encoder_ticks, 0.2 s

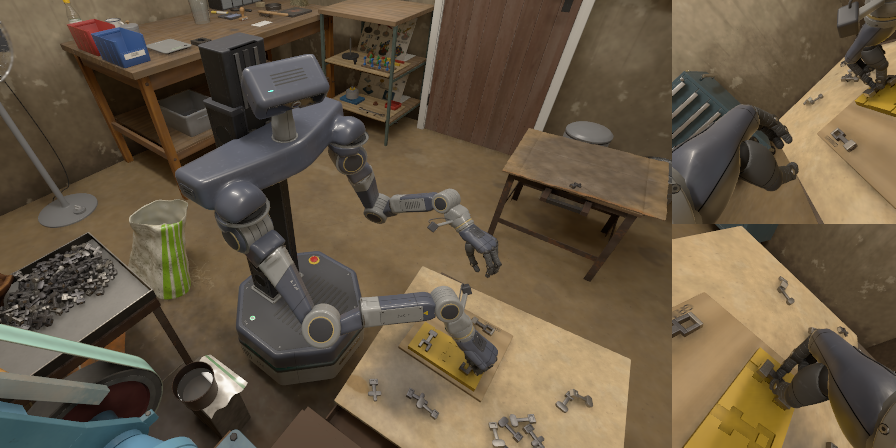R joints 2 58 -55 55 22 -65 38, 661 -5 493, 0 0 -100, 100 10 0, 0, tips 19 35 124, 16 55 126, 7 45 63, -10 42 56, -21 40 53. L joints 56 28 -49 104 39 -60 -14, 570 237 583, 41 -12 -91, -87 26 -42, 27, tips 15 -26 124, 23 -68 125, 6 -68 125, -10 -40 66, -22 -39 60. Torso joints 206. Base. Camera 659 -587 1424, -46 58 -67, 80 61 -2
2070,2712,1424,2668,2303,1308,2485,0,19,35,124,16,55,126,7,45,63,-10,42,56,-21,40,53,2683,2369,1486,3227,2486,1369,1894,27,15,-26,124,23,-68,125,6,-68,125,-10,-40,66,-22,-39,60,206,0,0,2048

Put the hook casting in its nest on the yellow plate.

2071,2709,1423,2669,2300,1312,2485,0,21,53,118,20,37,119,7,45,63,-10,43,55,-20,40,53,2683,2369,1486,3227,2486,1369,1894,27,15,-26,124,24,-68,125,6,-68,125,-10,-40,65,-22,-39,60,206,0,0,2048
